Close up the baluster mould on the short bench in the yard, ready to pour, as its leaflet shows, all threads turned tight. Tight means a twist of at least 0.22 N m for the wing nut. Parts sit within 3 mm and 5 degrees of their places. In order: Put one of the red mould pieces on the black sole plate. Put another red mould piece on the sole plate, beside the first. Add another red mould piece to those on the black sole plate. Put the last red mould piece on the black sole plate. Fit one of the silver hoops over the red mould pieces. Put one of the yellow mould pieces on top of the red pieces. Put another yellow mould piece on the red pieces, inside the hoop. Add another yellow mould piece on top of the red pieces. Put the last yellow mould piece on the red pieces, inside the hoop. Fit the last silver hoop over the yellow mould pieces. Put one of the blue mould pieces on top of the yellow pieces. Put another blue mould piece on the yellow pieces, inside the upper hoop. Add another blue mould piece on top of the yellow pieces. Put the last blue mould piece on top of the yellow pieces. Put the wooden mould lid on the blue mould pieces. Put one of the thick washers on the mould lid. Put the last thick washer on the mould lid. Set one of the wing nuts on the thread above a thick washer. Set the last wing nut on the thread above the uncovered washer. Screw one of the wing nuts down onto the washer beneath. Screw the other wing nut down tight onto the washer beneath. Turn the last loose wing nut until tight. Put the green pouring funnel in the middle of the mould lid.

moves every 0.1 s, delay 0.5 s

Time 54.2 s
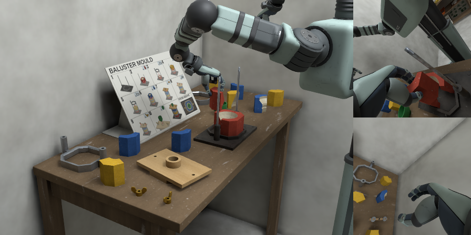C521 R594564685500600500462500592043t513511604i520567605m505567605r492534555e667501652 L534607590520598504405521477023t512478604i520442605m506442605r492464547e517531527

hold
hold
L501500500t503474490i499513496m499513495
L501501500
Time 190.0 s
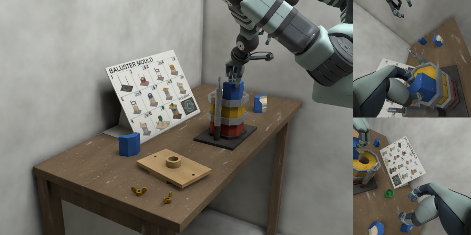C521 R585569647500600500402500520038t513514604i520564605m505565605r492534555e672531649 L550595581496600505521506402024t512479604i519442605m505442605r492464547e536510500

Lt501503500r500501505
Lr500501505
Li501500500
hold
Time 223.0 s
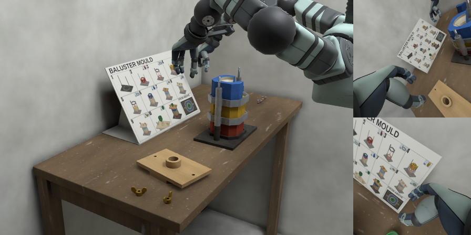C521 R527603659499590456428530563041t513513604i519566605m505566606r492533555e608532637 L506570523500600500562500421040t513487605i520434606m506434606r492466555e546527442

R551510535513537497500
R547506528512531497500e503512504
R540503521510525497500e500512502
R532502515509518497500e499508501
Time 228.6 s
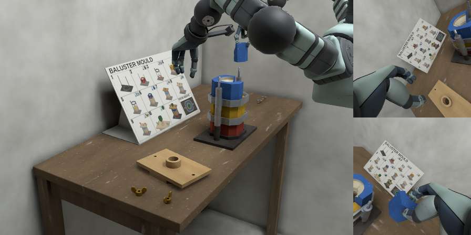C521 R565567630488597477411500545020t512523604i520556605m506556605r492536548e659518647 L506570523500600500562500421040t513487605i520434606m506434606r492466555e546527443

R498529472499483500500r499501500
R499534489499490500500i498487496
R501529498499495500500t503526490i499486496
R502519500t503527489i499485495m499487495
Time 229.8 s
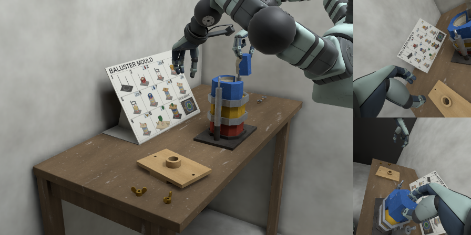C521 R561572598506596474403500477020t513524604i520556605m506556606r491537547e645516645 L506570523500600500562500421040t513487605i520434606m506434606r492466555e546527442

R501503499502500504500
R502505499503500505500
R502505499503500506500
R502506499503500506500
R502508500502501505500
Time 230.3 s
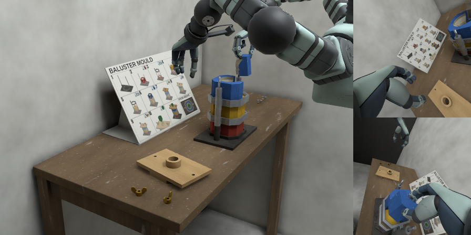C521 R561573598506596474403500477020t513523604i520556605m506556605r491537547e645516645 L506570523500600500562500421040t513487605i520434606m506434606r492466555e546527442

R501515500501500503500
R500521499t504524491m499488495
R500524499500500501500
R501523499500500502500
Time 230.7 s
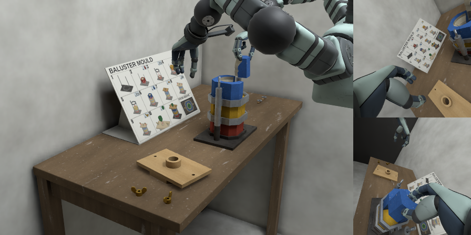C521 R561574598501597477403495477020t513523604i520556605m506556606r491537547e646517646 L506570523500600500562500421040t513487605i520434606m506434606r492466555e546527442

R501517500
R501511500
R501507500
R501504499
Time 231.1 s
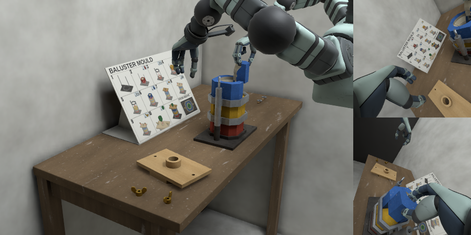C521 R561580598495598480403490477020t513523604i520556605m506556605r491537547e646520647 L506570523500600500562500421040t513487605i520434606m506434606r492466555e546527443

R501502499500500501500
hold
hold
R501500500
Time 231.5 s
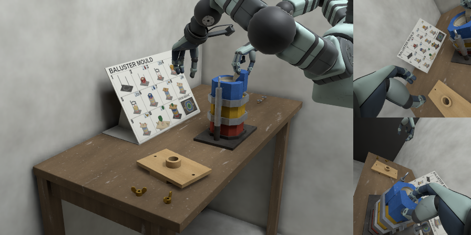C521 R561587598493598480403488477020t514523604i520556605m506556605r491537547e644523649 L506570523500600500562500421040t513487605i520434606m506434606r492466555e546527442

hold
hold
R500503500500499501500
R500506500500498501500
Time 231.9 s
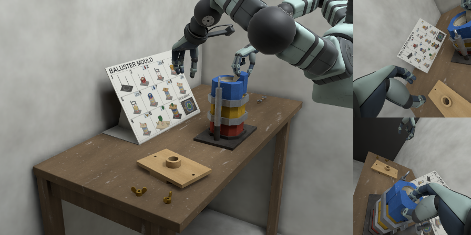C521 R561589597492598480403488477020t514523604i520556605m506556605r491537547e644524649 L506570523500600500562500421040t513487605i520434606m506434606r492466555e546527442

R500508500500498500500
R501507500
R501507499
R501506499500500499500
R501505499
R500504500501500498500t501519494i499489497m499491497
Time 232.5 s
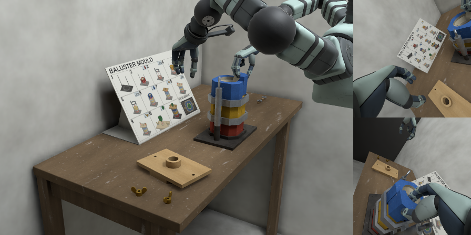C521 R560591598492598480404487475020t514523604i520556605m506556605r491537547e644525650 L506570523500600500562500421040t513487605i520434606m506434606r492466555e546527442

Rt500507498i499496499m500497499
Rt500499500i500501500m500501500
hold
Ri500501500m500501500
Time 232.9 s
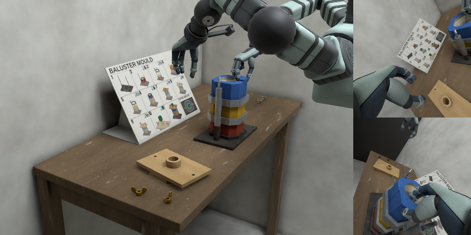C521 R560594598494598480404488475020t514523604i520556605m506556605r491537547e642526650 L506570523500600500562500421040t513487605i520434606m506434606r492466555e546527442

Rt500499500m500501500
Rt500497500i500503500m500503500
Rt500493500i500507500m500506500r500499502
Rt500492500i500509500m500507500r501498505
Rt499494500i500505500r501498505
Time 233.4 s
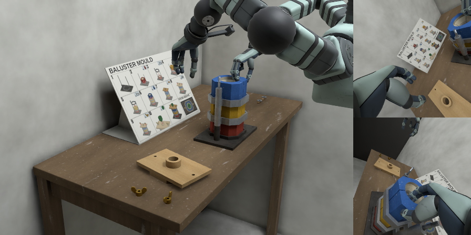C521 R560594598495598480404490474024t514521605i520558605m506558606r491537547e641525649 L506570523500600500562500421040t513487605i520434606m506434606r492466555e546527442

Ri500501500r500499505
Rm499501499r500499504
hold
hold
R501500499r500500501
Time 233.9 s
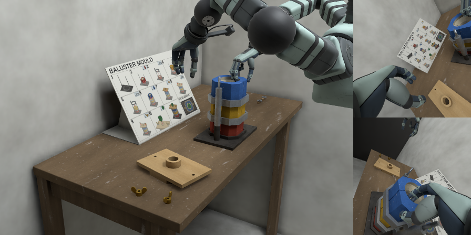C521 R560594598495598480404490474036t513516605i520564606m506563606r491535549e641525649 L506570523500600500562500421040t513487605i520434606m506434606r492466555e546527442

hold
hold
hold
R501490500 L498509499500497500500t500503500i500497500m500497500
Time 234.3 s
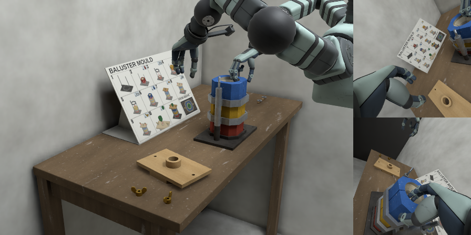C521 R560594597495598480404490474041t513512605i520566606m505566605r492534555e641525649 L506570523500600500562500421040t513487605i520434606m506434606r492466555e546527442

R502479501 L495518498500494500500t500507500i500493500m500494500
R504470504501502500500 L493528497501491500500t500510500i500490500m500491500
R507464510502505499500e518487496 L493536497501487501500t500511500i500489500m500489500
R514464525503509499500 L492545496501483501500
R522469540505512498500 L490552497501479501500
R527477550506515497500 L490557498501477501500
R529483554506516497500 L491559498501477501500
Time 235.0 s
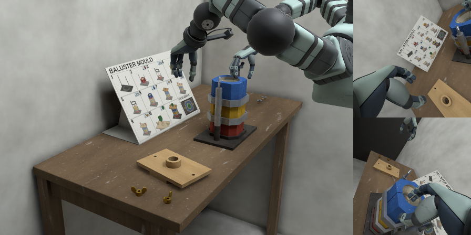C521 R560591598495598480404490474041t513512605i520566606m505566605r492534555e643523649 L505572522500600500564500423043t513488605i520433606m506433606r492466555e545529442

R529488555506516497500 L494557498501479501500e480507525
R528491553506515496500 L496552498500482501500
R525494548505513496500 L498544499500489501500
R522497541504510497500 L499535499500494501500
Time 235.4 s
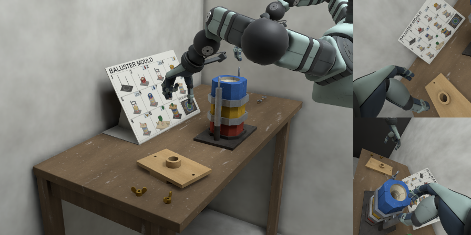C521 R564577605494599484402491483041t513512605i520566606m505566605r492534555e655519647 L501589521500600501579501438066t513500605i520421606m506421606r492466555e542533443

R517502531503507497500 L500525499
R512505521503505498500 L501515500
R507505511 L501508500
L501505499
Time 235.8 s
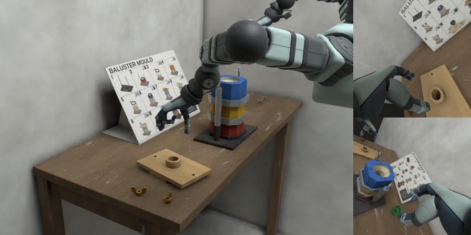C521 R576569629496600493400496506041t513512605i520566606m505566605r492534555e669523647 L498613520498600501594502467068t513501605i520421606m506421606r492466555e534535453

L501503499
hold
hold
hold
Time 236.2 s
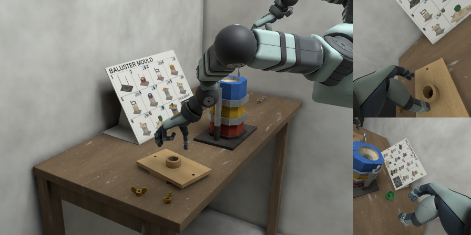C521 R584569646500600499402500520041t513512605i520566606m505566605r492534555e674527647 L497627520497600500597503475068t513501605i520421606m506421606r492466555e531538458

hold
hold
L501501500
hold
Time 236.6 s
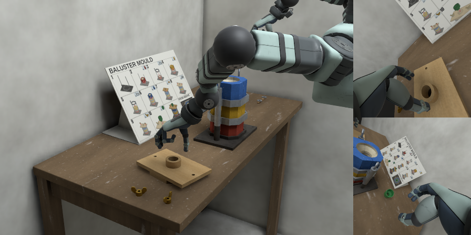C521 R585569647500600500402500520041t513512605i520566606m505566605r492534555e674528647 L497628520497600500597503475068t513501605i520421606m506421606r492466555e530539458

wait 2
L502508499501500500500
L503516499
L502521499501501500500
L501522500t500499500m500501500
L501520499t500496500i500503500m500504500
L501515499t500495500i500505500m500505500
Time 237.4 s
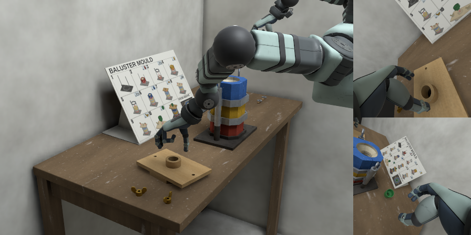C521 R585570646500600500402500520041t513512605i520566606m505566605r492534555e674528647 L497628520497600500597503475068t513501605i520421606m506421606r492466555e530539459

L501508500t500492500i500508500m500508500
L501503500t500491500i500510500m500509500
Lt500489500i500510500m500511500
Lt500496500i500504500m500505500
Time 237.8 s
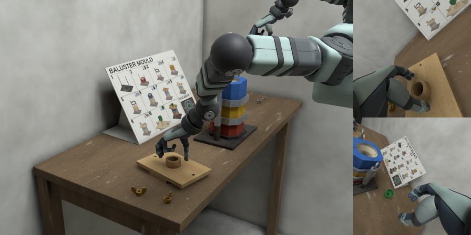C521 R585570646500600500402500520041t513512605i520566606m505566605r492534555e674528647 L498637520497600502596503474067t513500605i520421606m506421606r492466555e529543460

Lt500497500i500504500m500500499
Lt500496499i500503499m499504498
Lt501483497i499509498m499510497r500500498
Lt502472493i499514497m499516496
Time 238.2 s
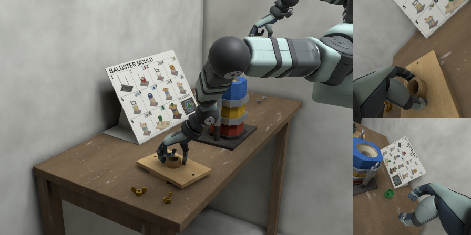C521 R585570646500600500402500520041t513512605i520566606m505566605r492534555e674528647 L498640520497600502596503474051t513493605i520429606m506429606r492466555e528545461

Lt502470492i499515497m500516496r500500497
L501499500t503469491i499516497m500517496
L501493500t503470492m500516496r500500498
L501485500t502473493i498513497m499514496r500500498e505495492
L501475499501501501500t502478495i498510498m499512497r500500498
L501466499500503501500t501483497i499508499m499509498r500500498
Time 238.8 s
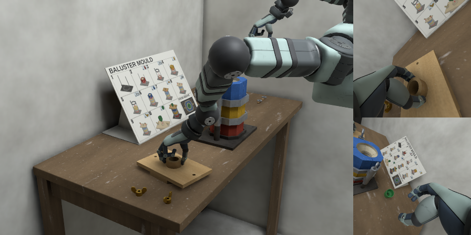C521 R585570646500600500402500520041t513512605i520566606m505566605r492534555e674528647 L498640520497600502596503474040t513487604i520436605m505434605r492466554e528545461

L500456499500506500500t501487498i500506500m500507499r500500498
L500448499500510500500t500489498i500505499m500506499r500500498
L501442499499513500500t500491499i500504499m500505499r500499498
L502438499499515500500
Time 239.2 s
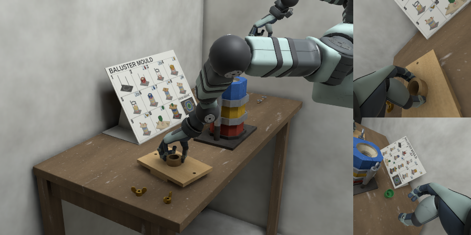C521 R585570646500600500402500520041t513512605i520566606m505566605r492534555e674528647 L498638520497600502596503474039t513487605i520437605m506435605r492466552e529544459

L502436500500516500500t500487498i499506499m500507498
L503437503500517500500t501480497i499509499m500510498r499499499e513493487
L507438509499518501500t501478496
L513441516499519501500t501477495i499510498m500511497r500499499
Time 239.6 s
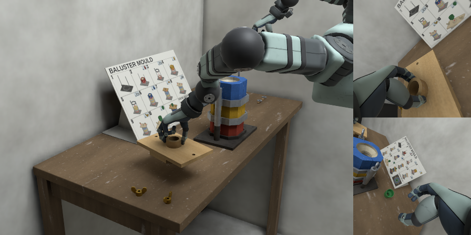C521 R585570647500600500402500520041t513512605i520566606m505566605r492534555e674528647 L498619520497600503594504465040t513488605i520436606m505434606r492466549e535538451

R501501500 L520449527499520500500t501480496r500499500
L526458536500520500500t500482496i499510498m499510497
L532471544500520500500t500483497i499509499
L535482548500520500500i500508499m500509498
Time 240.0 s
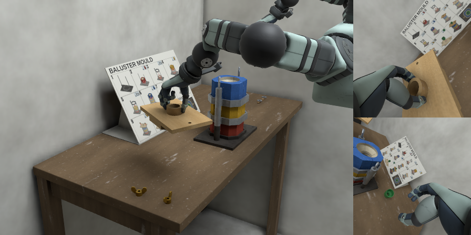C521 R585569646500600500402500520041t513512605i520566606m505566605r492534555e674528647 L498592520498600503583504444040t513488605i520436605m505435605r492465547e542534443

L536492551500520500500t501483497
L537497552500519500500m500508498e490483537
L537500552500519500500t501484497i499507499
L537501551500518499500t501485498
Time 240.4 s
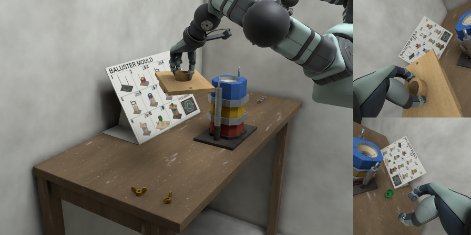C521 R585570646500600500402500520041t513512605i520566606m505566605r492534555e674528647 L504573529498600503567503425039t513487605i520436605m506435606r491464547e544523447

L537501551501517500500
L537501551501517500500
L535502548501515500500t500484497
L531504544500512500500
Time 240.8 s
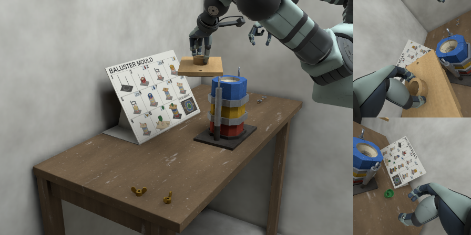C521 R585570646500600500402500520041t513512605i520566606m505566605r492534555e674528647 L520565553498600503539503408040t513488605i520436605m506435606r491464547e541513462

L526508536501509500500e499502538
L520511526501507500500
L511513513501504500500
L504513504t501483497i499508499
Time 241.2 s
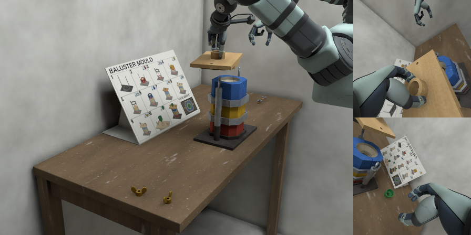C521 R585570647500600500402500520041t513512605i520566606m505566605r492534555e674528647 L535566576500600503514503401040t513488605i520436605m505435606r491464547e538507481

L501510499
hold
hold
hold
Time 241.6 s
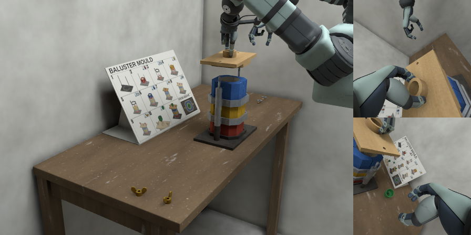C521 R585570647500600500402500520041t513512605i520566606m505566605r492534555e674528647 L546569592500600503499503400040t513488605i520436605m505435606r491464547e538507498

hold
hold
L500500498t501484497
hold
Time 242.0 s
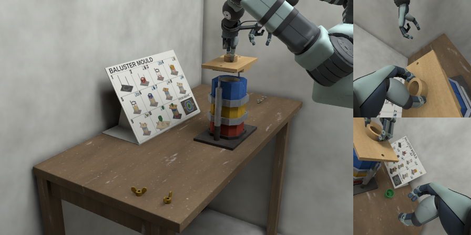C521 R585570647500600500402500520041t513512605i520566606m505566605r492534555e674528647 L547573593500600504498504400040t513488605i520436606m505435606r491464547e538508500

hold
hold
hold
hold
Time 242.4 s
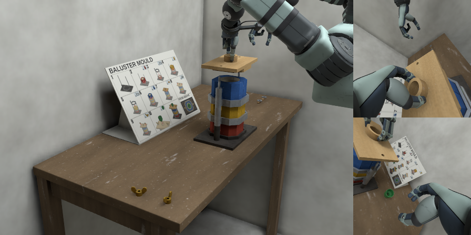C521 R585570647500600500402500520041t513512605i520566606m505566605r492534555e674528647 L547573593500600504498504400040t513488605i520436606m505435606r491464547e537508500

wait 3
L501505500500502500500
L501510500
L501512500500502500500
L501511501500502501500
L501509500
L501507499
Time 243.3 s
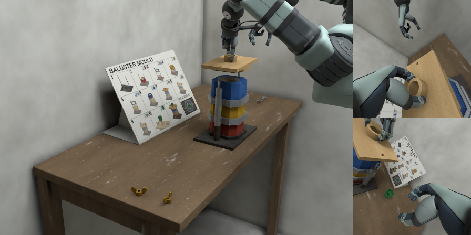C521 R585570647500600500402500520041t513512605i520566606m505566605r492534555e674528647 L547573593500600504497504400040t513488604i520436606m505435606r491464547e537508500

L501505498
L500505499
L500504499
L501504499
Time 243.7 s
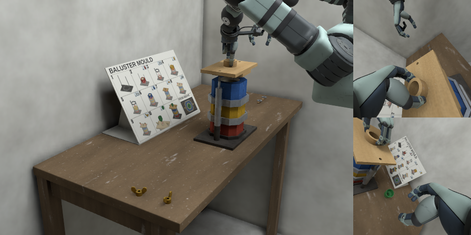C521 R585570647500600500402500520041t513512605i520566606m505566605r492534555e674528647 L547578594500600503494503400040t513488604i520436606m505435606r491464547e536510501

hold
L501501499
hold
hold
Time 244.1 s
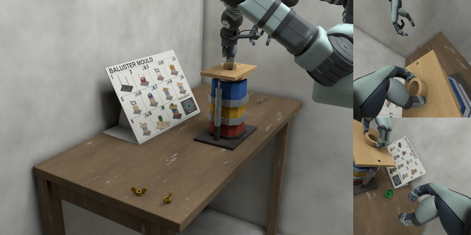C521 R585570647500600500402500520041t513512605i520566606m505566605r492534555e674528647 L547581594499600503494503400040t513488604i520436606m505435606r491464547e536511502

hold
L501504499
L501509499
L500510499
L500509499
L501508498501500500500
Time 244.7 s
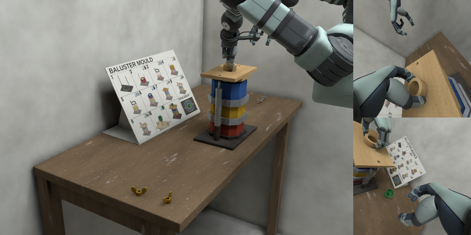C521 R585570647500600500402500520041t513512605i520566606m505566605r492534555e674528647 L547581594499600503494503400040t513488604i520436606m505435606r491464547e535512502

L501508498t500488499i500506499m500506499
Lt500496500i500502500m500502500
Lt500501500i500499500m500499500
hold
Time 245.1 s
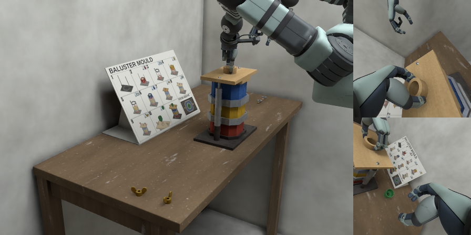C521 R585570647500600500402500520041t513512605i520566606m505566605r492534555e674528647 L547584594499600503494503400040t513488604i520436606m505435606r491464547e535513503

Li500499500m500499500
Lt500501500i500499500m500499500
Lt500503500i500497500m500497500
Lt500506500i500492500m500494500r500501502
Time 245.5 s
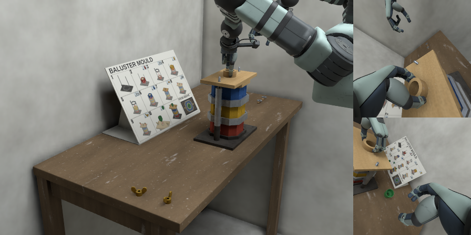C521 R585570647500600500402500520041t513512605i520566606m505566605r492534555e674528647 L547587594499600504494504400041t513489605i520436606m505434606r491464547e534514503

Lt500508500i500490500m500491500r500501504
Lt500508500i500490500m500491500r500501504
Lt500505500r500501505
Lt500502500r500501504
Lr500501504
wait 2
